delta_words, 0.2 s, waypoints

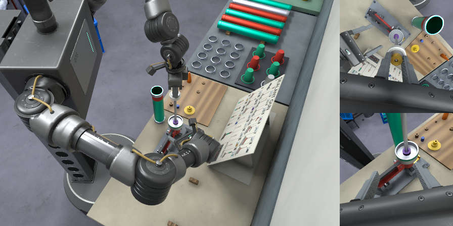R 15 954 572, -43 60 67, 84 0 54, 76. L 1 784 658, 0 100 0, 1 0 100, 23. Base. Camera 1109, -2 82 58, 100 2 0

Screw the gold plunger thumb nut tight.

R right 0 L right 0 tipaway 0 open 15 B500500500
